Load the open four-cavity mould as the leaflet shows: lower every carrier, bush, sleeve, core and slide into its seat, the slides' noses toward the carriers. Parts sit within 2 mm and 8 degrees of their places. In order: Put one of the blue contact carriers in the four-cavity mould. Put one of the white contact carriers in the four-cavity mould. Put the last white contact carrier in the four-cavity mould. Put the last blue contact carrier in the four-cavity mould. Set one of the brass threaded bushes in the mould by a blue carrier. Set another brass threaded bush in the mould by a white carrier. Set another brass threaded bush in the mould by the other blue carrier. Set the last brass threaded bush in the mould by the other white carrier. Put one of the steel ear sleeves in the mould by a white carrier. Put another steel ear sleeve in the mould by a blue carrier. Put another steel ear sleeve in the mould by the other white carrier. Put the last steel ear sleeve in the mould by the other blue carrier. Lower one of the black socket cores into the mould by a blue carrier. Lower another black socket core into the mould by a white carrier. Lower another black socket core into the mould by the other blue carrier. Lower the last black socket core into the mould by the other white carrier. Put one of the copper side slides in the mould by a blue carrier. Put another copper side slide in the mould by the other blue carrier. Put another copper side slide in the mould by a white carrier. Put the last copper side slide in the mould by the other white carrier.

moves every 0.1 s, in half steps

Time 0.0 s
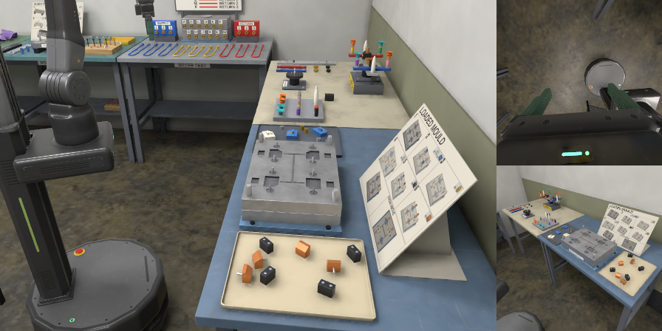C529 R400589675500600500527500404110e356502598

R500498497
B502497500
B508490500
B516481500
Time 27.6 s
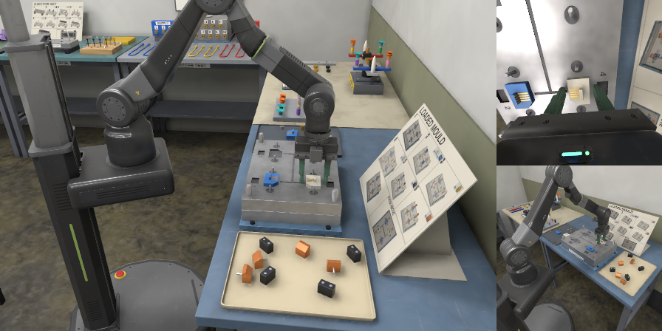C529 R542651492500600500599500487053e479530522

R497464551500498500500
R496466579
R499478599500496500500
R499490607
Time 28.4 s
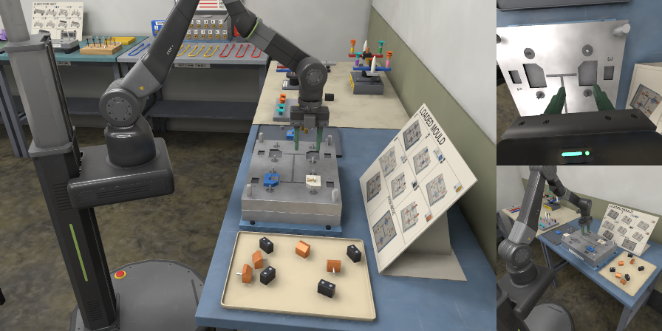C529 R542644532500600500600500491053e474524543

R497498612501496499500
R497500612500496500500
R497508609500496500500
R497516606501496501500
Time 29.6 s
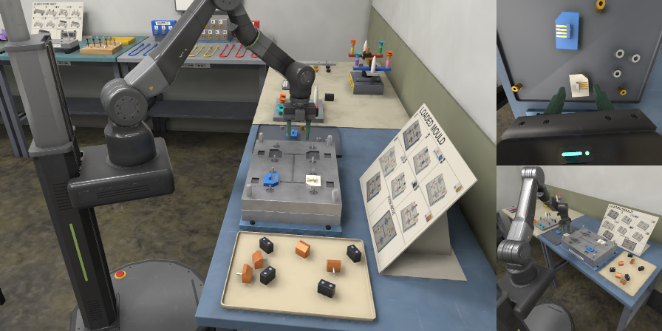C529 R542663585500600500600500498053e479537573

R499502499
hold
hold
hold
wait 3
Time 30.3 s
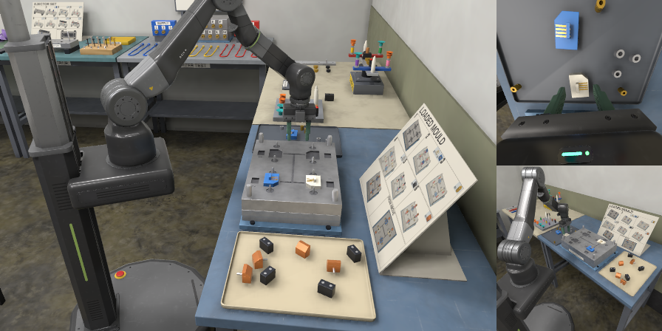C529 R542663585500600500600500498053e479537573

R499498496
hold
hold
hold
R499504499
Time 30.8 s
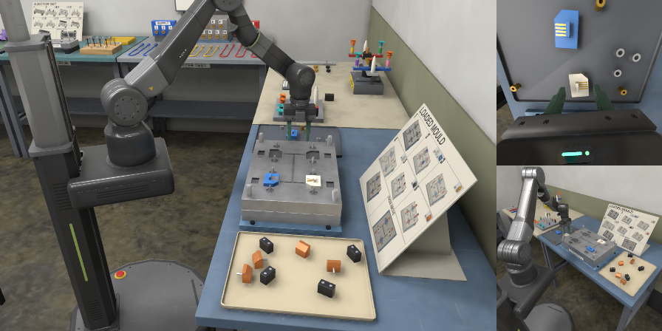C529 R542663584500600500600500498053e479537573

R499510496
R499516496
R500520497
R499520499
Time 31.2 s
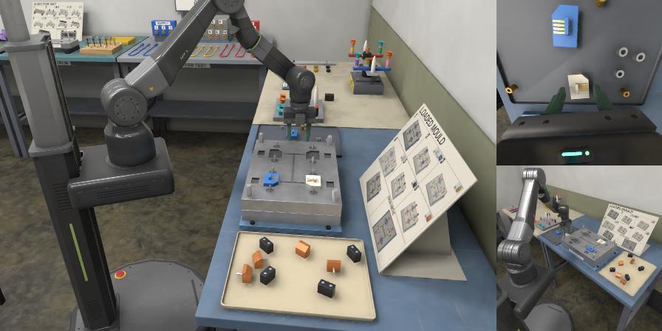C529 R542667584500600500600500498053e481539573

R499518499
R497512500
R499508499
hold
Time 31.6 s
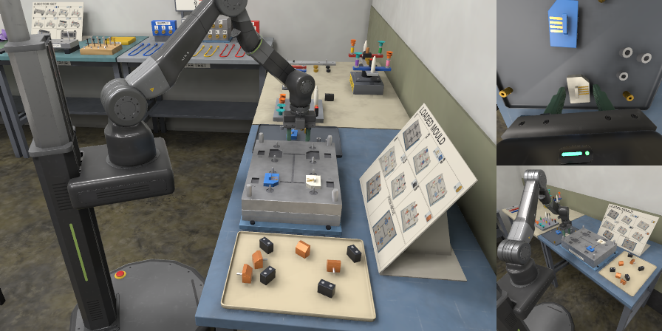C529 R542670584500600500600500498053e482541574

hold
R497498500500500500475
hold
hold
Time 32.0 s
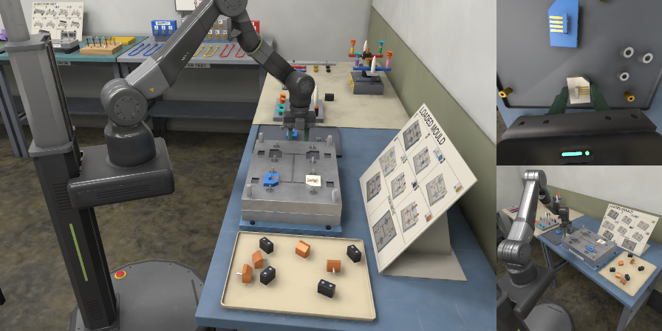C529 R542670584500600500600500498039e482541574

R500498500
hold
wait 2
R497482497
R496464493
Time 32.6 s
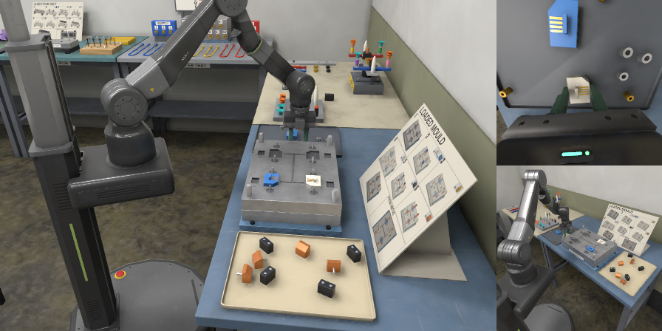C529 R542669584500600500600500498039e482540574

R489442477
R479426459500502500500
R471420442500504500500
R465424430500506500500
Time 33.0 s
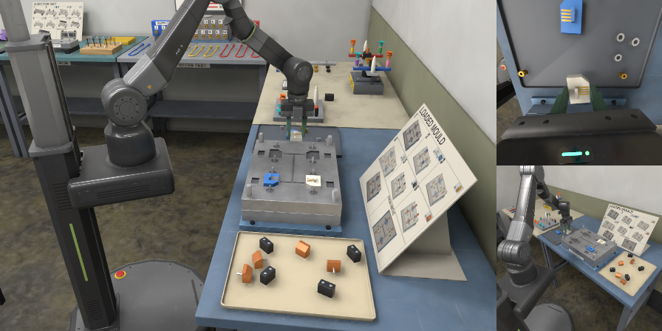C529 R538655576500600500600500496039e474529567

R461430423500506500500
R459436417500506500500
R456448412499506501500
R453464409499506501500
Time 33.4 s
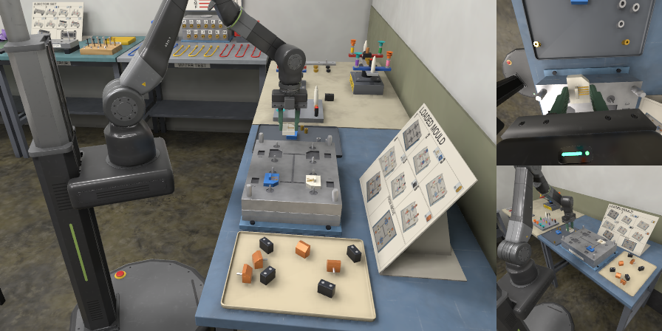C529 R529641558500600500600500491039e463517555

R453486406500506500500
R454506410500506500500
R464526429
R475538452499502501500
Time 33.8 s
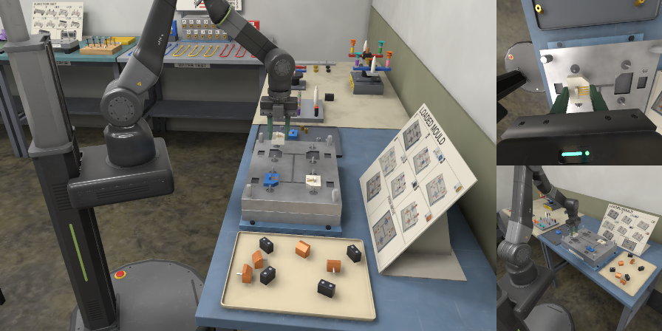C529 R520642540500600501599500488039e459514546

R486536477
R494526494
R497516500
R497508500
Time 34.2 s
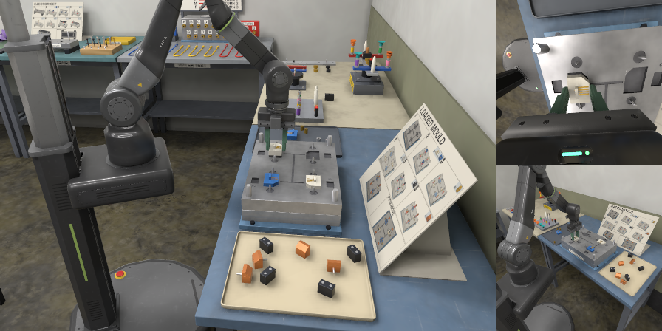C529 R518648537500600500599500487039e463516546

hold
hold
hold
R500500500
hold
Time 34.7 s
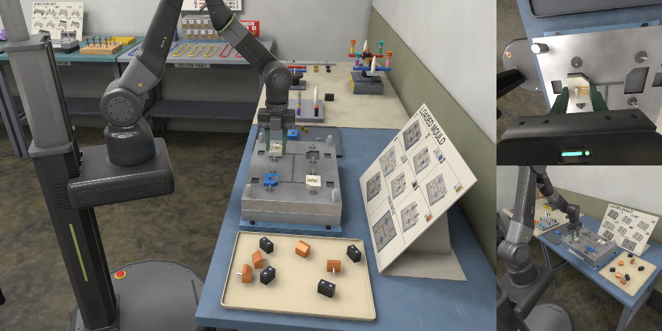C529 R518649537500600500599500487039e463516546

hold
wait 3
R496498501
hold
hold
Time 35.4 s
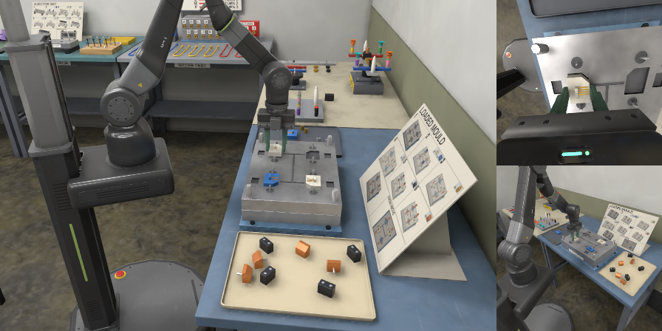C529 R518649537500600500599500487039e463516546

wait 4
R499498501
R499500501500502500500
R499502501
R499504501
R497506500
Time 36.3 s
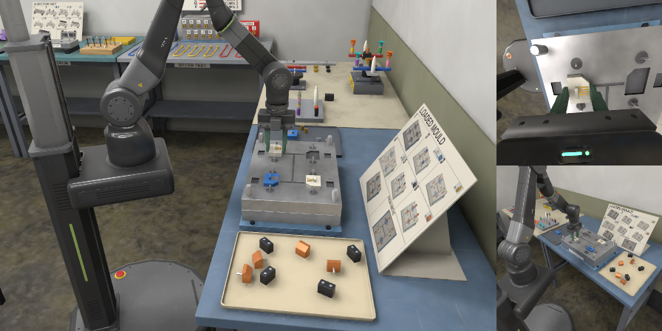C529 R519650537500600500599501486039e464517546

R497506500
R497506500
R497506500
hold
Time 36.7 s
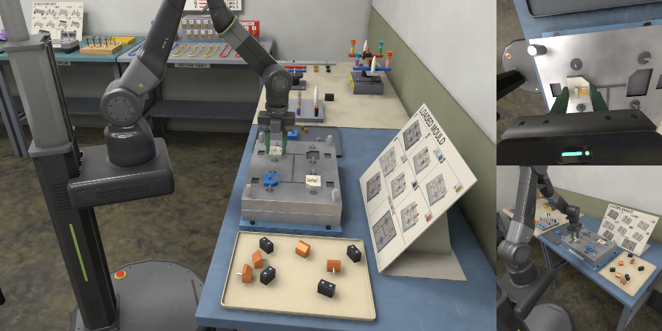C529 R518651537500600500599500486039e465518546

hold
R497500500500500500514
hold
hold
hold
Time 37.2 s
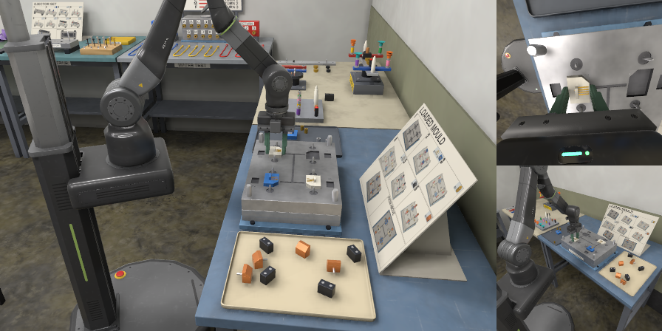C529 R518651537500600500599500486049e465518546

hold
hold
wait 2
R501486507
R504472518
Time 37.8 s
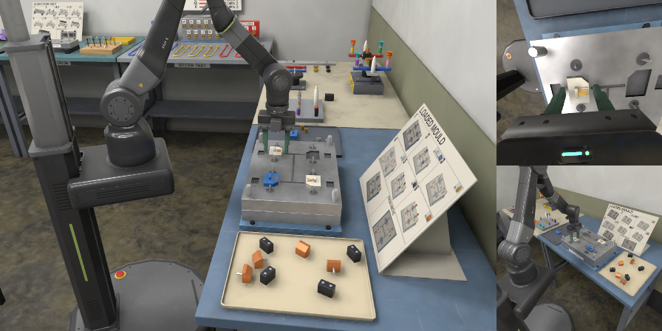C529 R519650538499600500599501486053e465517546

R509464544
R516466571
R522484591500502500500
R526504598
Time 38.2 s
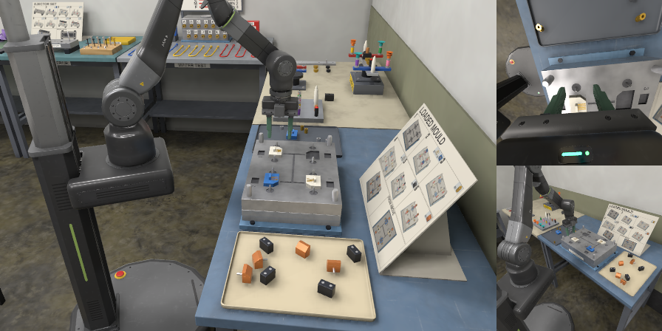C529 R522645551500600500599500486053e462516552

R527518602
R526526601501502499500
R526530598
R526532598
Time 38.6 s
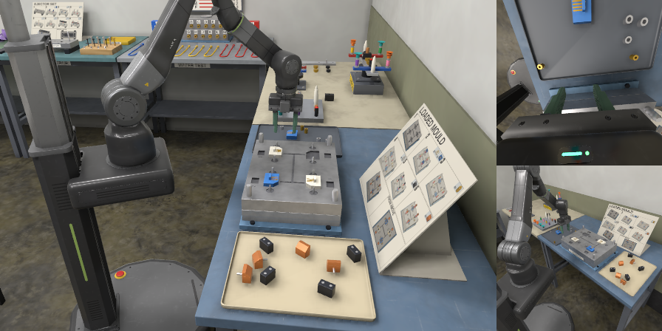C529 R529651576500600500599500484053e467523564

R526532598
R524532596500502500500
R524530596
R524530596501502499500
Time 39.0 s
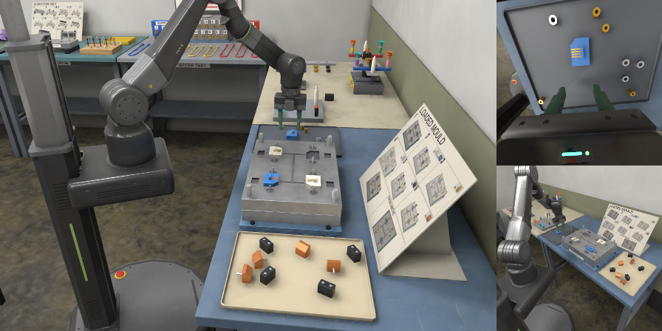C529 R535658597500600499599500483053e472532577

R523526587
R519520571
R511512543
R504506518
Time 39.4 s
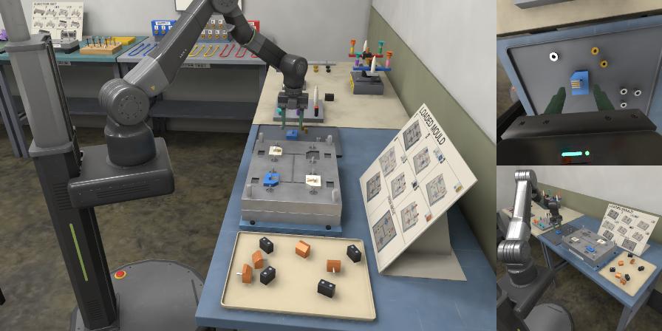C529 R539662610500600499599500483053e475540586

R501504504
R500504500
R499502499
hold
hold
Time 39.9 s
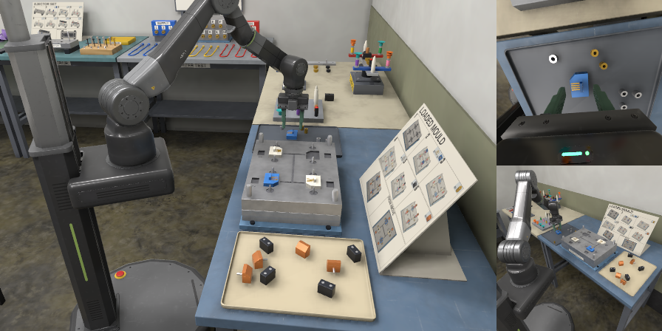C529 R539663611500600500599500483053e475541587

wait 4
R500500497
hold
hold
hold
R497502497
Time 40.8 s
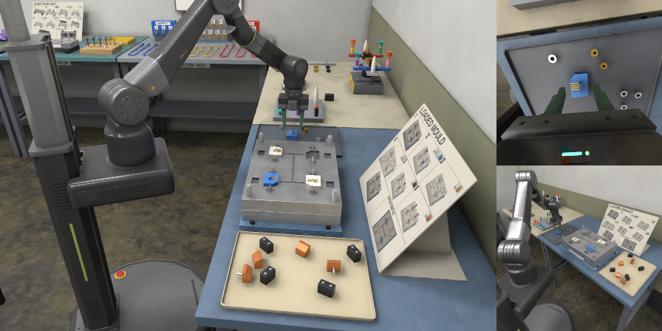C529 R539663611500600500599500483053e476542587

R499508496
R500516497
R499520499
R499522499
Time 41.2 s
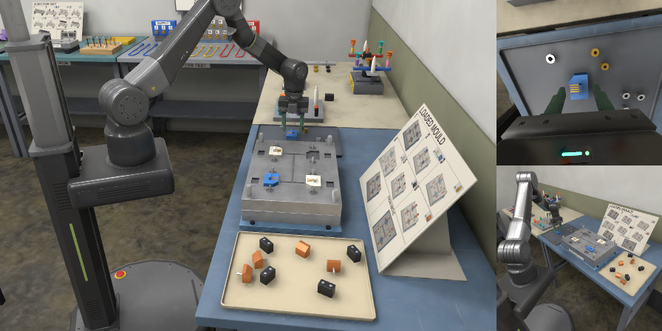C529 R539667611500600500599500483053e477543587

R499520499
R499512499
R499506499
hold
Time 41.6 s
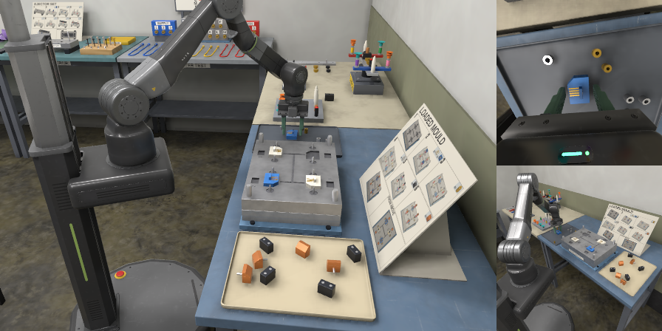C529 R539670611500600500599500483053e478545588

hold
R499498499500500500475
hold
hold
hold
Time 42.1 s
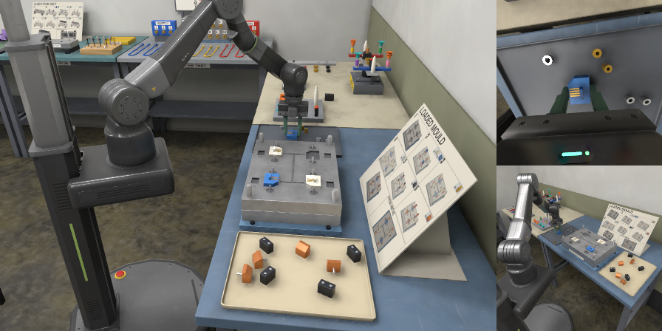C529 R539670611500600500599500483039e478545588

hold
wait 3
R499492490
R502482479
R505468453
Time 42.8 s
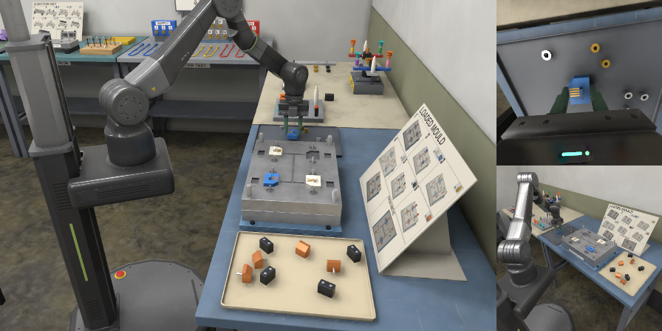C529 R539669609500600500599500483039e478544587

R506458429
R508450414500498500500
R508446408
R507446407500498500500
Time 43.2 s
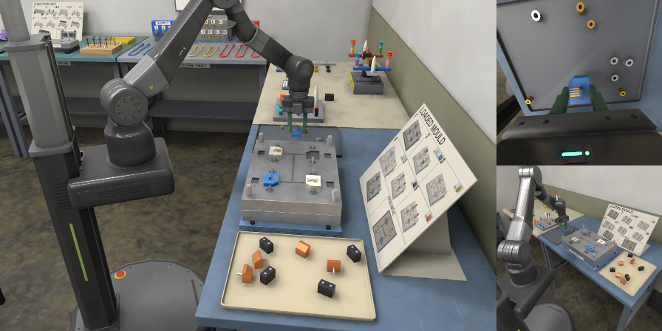C529 R541657589500600500599500484039e477535576

R508446408
R510448407
R508450405499498501500
R510456404
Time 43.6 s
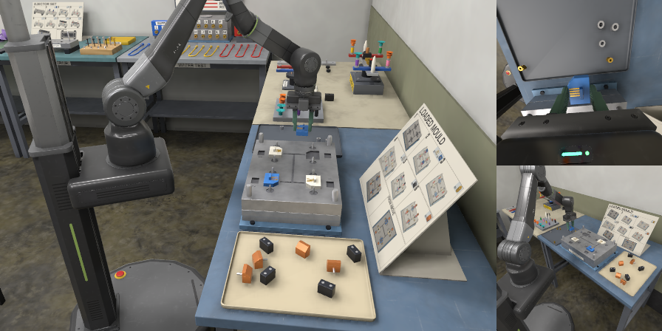C529 R544647569500600500599500485039e474528563

R510462401
R510474398500498500500
R508484397
R511494400
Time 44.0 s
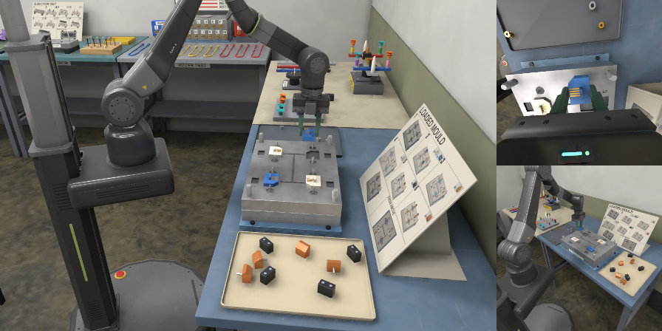C529 R545642549499600501599501486039e474525551

R510502407
R505516431499498499500
R502526459
R500526483
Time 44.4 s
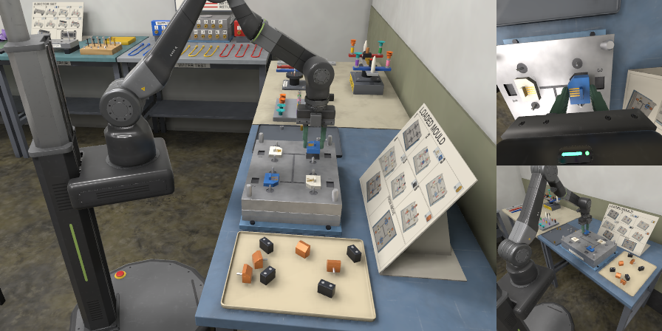C529 R547646533500600500599500487039e477527544

R499518496
R497510500
R496506501
hold
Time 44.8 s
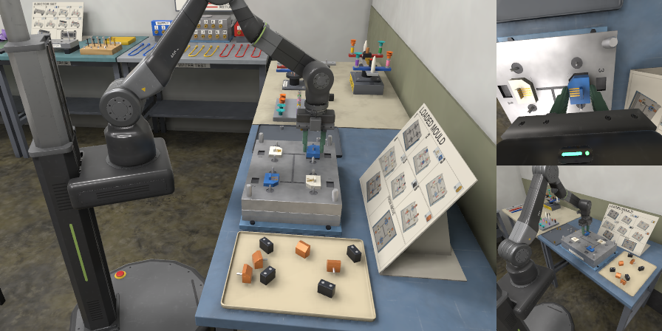C529 R547649533500600500599500487039e479528544

R499500501
hold
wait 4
R497498503
hold
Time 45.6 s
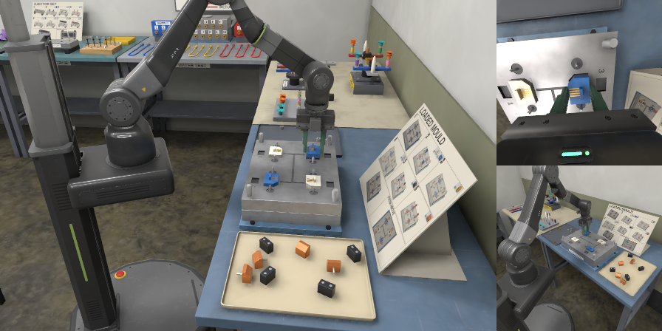C529 R547649533500600500599500487039e479528544

hold
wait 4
R499500501
hold
R499502501
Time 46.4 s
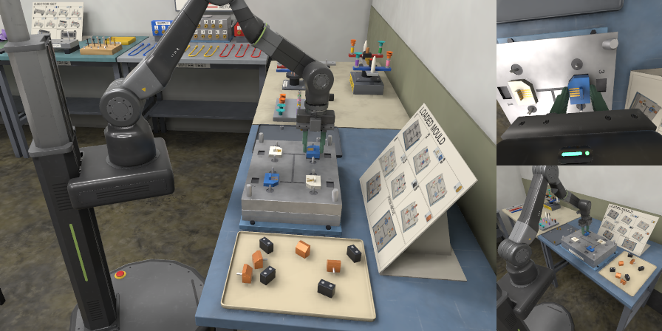C529 R547649534500600500599500487039e479528544

R497504500
R497508500
R499508501
R499506501
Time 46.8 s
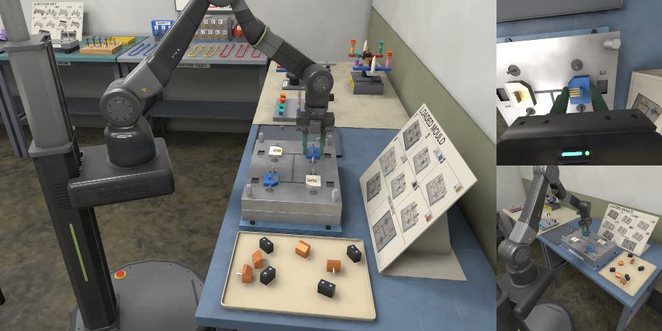C529 R547651534500600500599500487039e480529544

R497504500
R497502500
hold
hold
R497500500500500500514
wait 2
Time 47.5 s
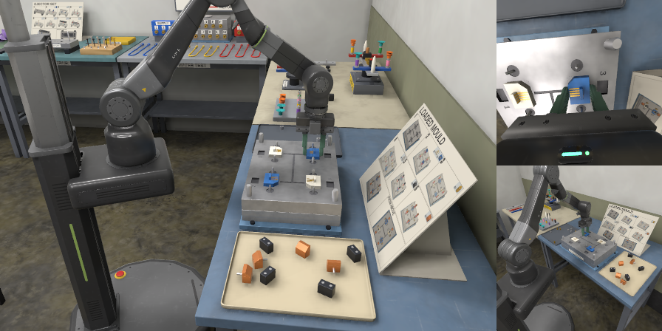C529 R547651534500600500599500487039e480529544

hold
hold
hold
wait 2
R500490500
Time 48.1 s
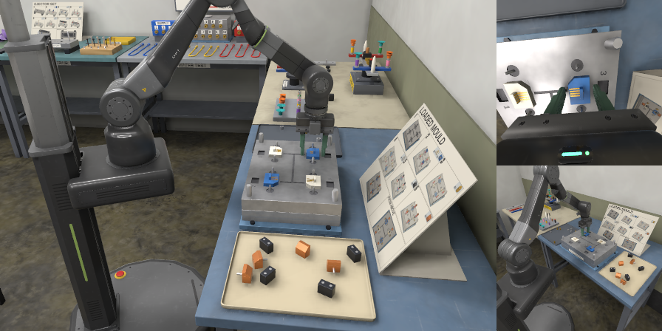C529 R547652534500600500599500487053e480530544

R499482501
R501470507
R507462518500500500473
R516458543
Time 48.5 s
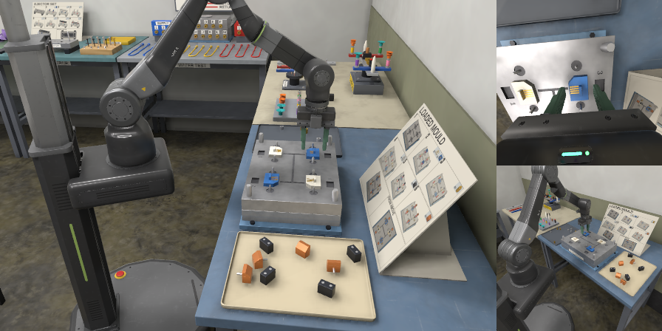C529 R548646535500600500599500487053e478527545

R526460567
R534468587
R537484595
R539514594
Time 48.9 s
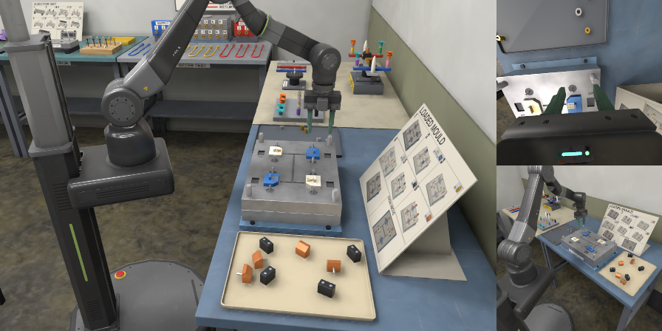C529 R555640553500600499599500487048e478529553

R536540588
R533558582
R530566577
R525572563
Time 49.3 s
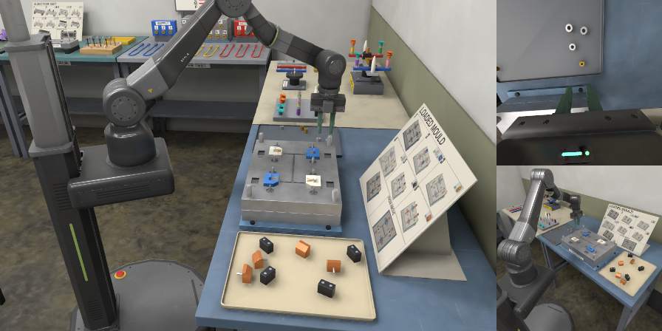C529 R562649569499600499599501487026e487541564

R518572547
R510556527
R503538511
R499520501
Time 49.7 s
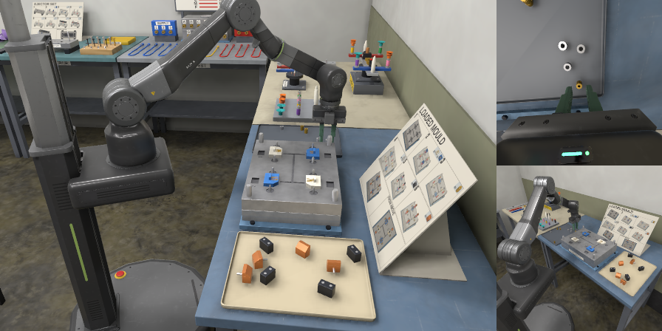C529 R566663578499600500599501487026e492550569

R499508499
R497502497
hold
R499500499
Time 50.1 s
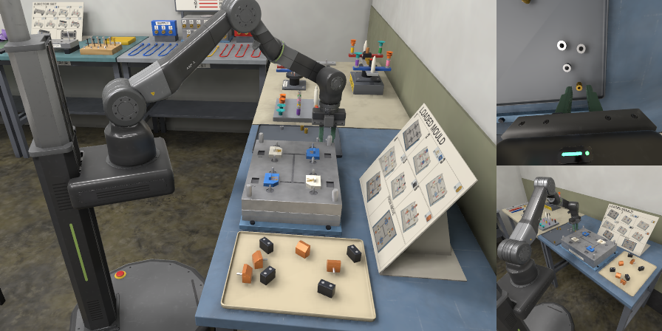C529 R566665578500600500599500487026e492551569

hold
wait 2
R497502500
R497506500
R497512500
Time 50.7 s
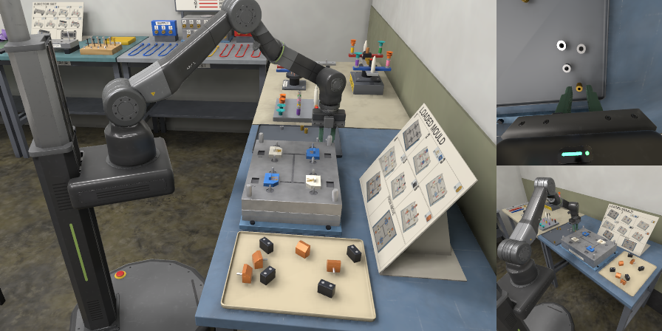C529 R566667578500600500599500487026e492552569

R499514499
R499514499
R500512500
R499508501
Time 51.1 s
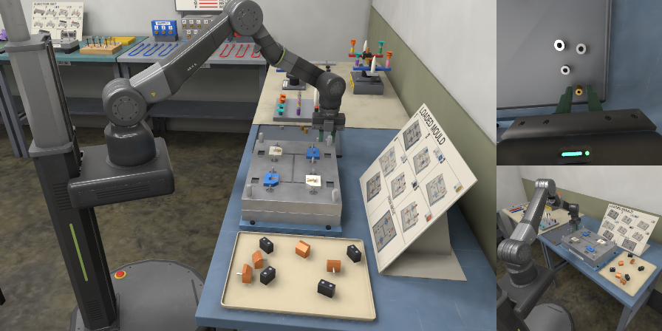C529 R566670578500600500599500487026e494554569

R497504500
hold
hold
R499498499500500500474
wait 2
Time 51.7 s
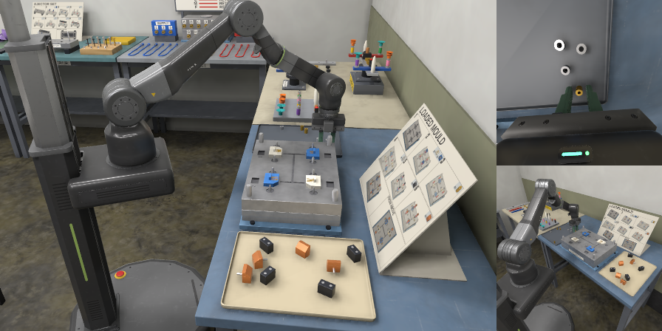C529 R566670578500600500599500487026e494554569

hold
hold
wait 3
R499486501
R499470499
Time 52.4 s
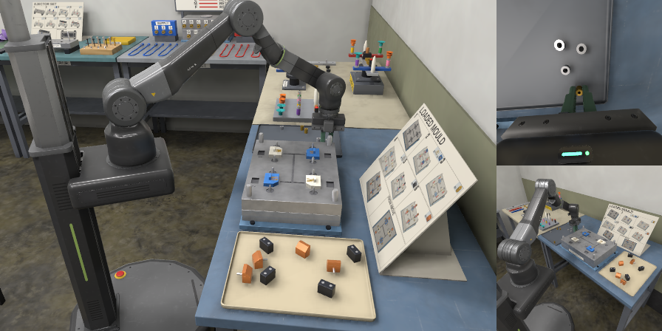C529 R566670578500600500599500487012e493553569

R496448496
R492432489
R483424472
R475424452
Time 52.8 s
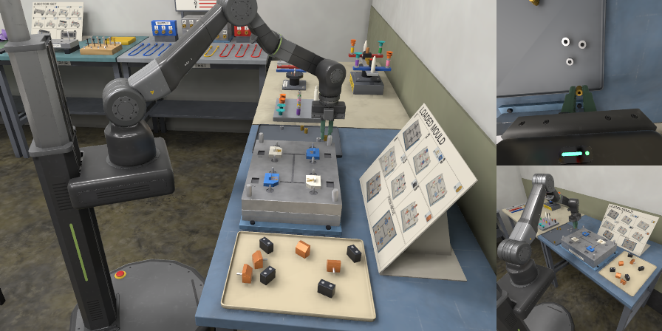C529 R564656575500600500599500487012e488545566

R467432437
R461442429
R457456422
R454468419
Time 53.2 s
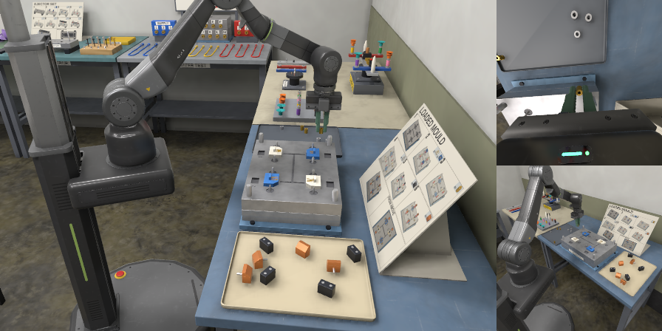C529 R556644560500600500599500487012e480532557

R457486425
R464502437
R476508459
R488508479
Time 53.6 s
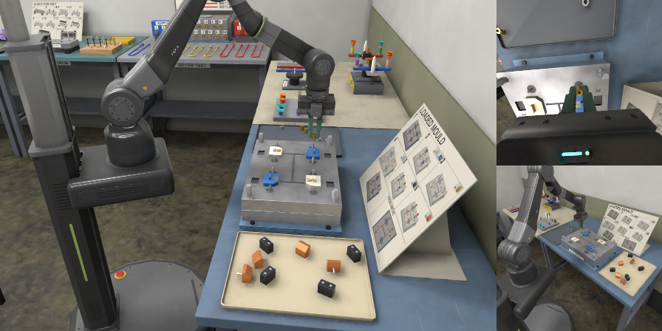C529 R549643546500600500599500487012e477527550

R494506494
R499504499
hold
R497500500
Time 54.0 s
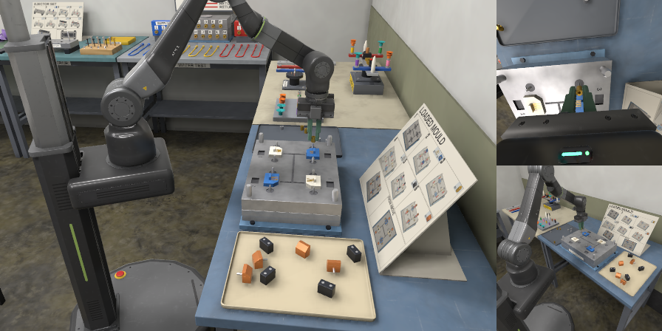C529 R549644545500600500599500487012e477527550

hold
hold
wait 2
R499502501
R499504501
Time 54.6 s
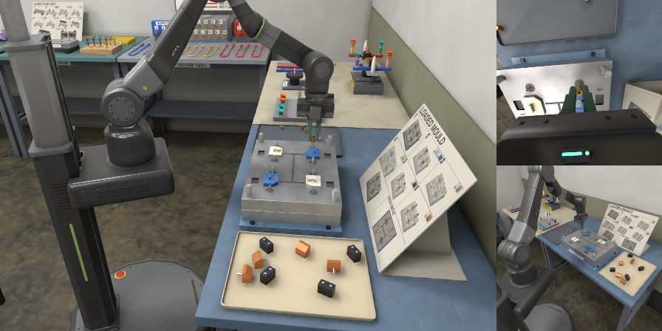C529 R549645546500600500599500487012e477527550

R497506500
R497510500
R497514500
R497516500
